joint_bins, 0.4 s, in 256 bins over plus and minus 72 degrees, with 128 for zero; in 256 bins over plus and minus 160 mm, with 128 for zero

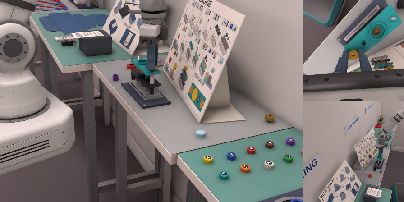R joints 4 15 128 0 36 50, 454 -31 119, 1 0 -100, 81 59 0, 24. Torso joints 471. Base. Camera -191 -827 481, 57 70 -42, 78 -62 2

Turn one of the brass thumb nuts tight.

128 128 128 129 128 204 40 128 128 128 128
